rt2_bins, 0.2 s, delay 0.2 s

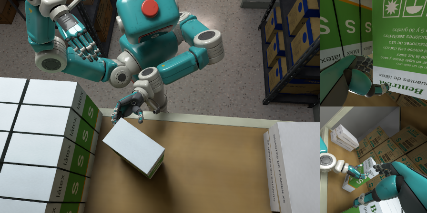R 82 -204 257, 45 0 -89, 89 0 45, 63, tips 10 -8 81, 14 69 82, 3 70 83, -8 70 80, -19 69 68. L 259 -239 177, 77 -37 51, 38 92 9, 44, tips 10 -5 82, 14 -62 82, 3 -56 83, -8 -56 80, -18 -57 72. Camera 461 -274 731, -32 20 -93, 64 77 -5

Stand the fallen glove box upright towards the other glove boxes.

0 128 128 128 128 128 128 0 128 128 128 128 128 128 128 128 128 128 128 128 128 128 128 126 128 128 128 128 128 0 128 142 122 128 109 116 128 113 120 128 113 120 126 117 118
